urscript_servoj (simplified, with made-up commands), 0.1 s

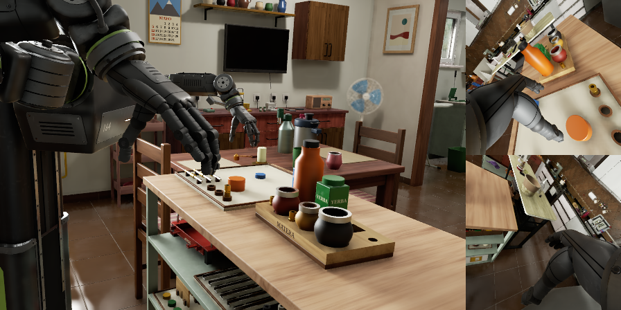R joints 71 115 -56 133 87 -64 36, 354 -423 314, 2 1 -100, 98 -18 2, 81, tips 13 -17 100, 18 95 101, 3 95 102, -10 96 99, -24 93 82. L joints 113 110 -113 113 103 -60 -36, 365 447 182, 0 -1 -100, -82 57 -1, 81, tips 13 9 104, 20 -88 105, 5 -88 105, -8 -33 55, -18 -33 50. Torso joints 797. Base. Camera 479 -873 426, -11 97 -21, 99 12 4
right: servoj([1.2457, 2.0027, -0.9834, 2.3191, 1.5122, -1.1240, 0.6205])
right: rq_move(0)
right: set_thumb([0.013, -0.017, 0.100])
right: set_index([0.018, 0.095, 0.101])
right: set_middle([0.003, 0.095, 0.102])
right: set_ring([-0.010, 0.096, 0.099])
right: set_little([-0.024, 0.093, 0.082])
left: servoj([1.9708, 1.9268, -1.9778, 1.9773, 1.7982, -1.0439, -0.6217])
left: rq_move(0)
left: set_thumb([0.013, 0.009, 0.104])
left: set_index([0.020, -0.088, 0.105])
left: set_middle([0.005, -0.088, 0.105])
left: set_ring([-0.008, -0.033, 0.055])
left: set_little([-0.018, -0.033, 0.050])
set_torso([0.797])
set_base([0.000, 0.000, 0.0000])

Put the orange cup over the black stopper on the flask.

right: servoj([1.2451, 2.0026, -0.9849, 2.3196, 1.5096, -1.1224, 0.6217])
right: set_thumb([0.013, -0.017, 0.099])
right: set_index([0.018, 0.095, 0.100])
right: set_middle([0.003, 0.096, 0.102])
right: set_ring([-0.010, 0.095, 0.099])
left: servoj([1.9586, 1.9465, -2.1628, 1.8896, 1.8495, -0.9136, -0.8520])
left: set_index([0.020, -0.089, 0.105])
left: set_middle([0.005, -0.089, 0.105])
left: set_ring([-0.009, -0.033, 0.055])
left: set_little([-0.017, -0.033, 0.050])
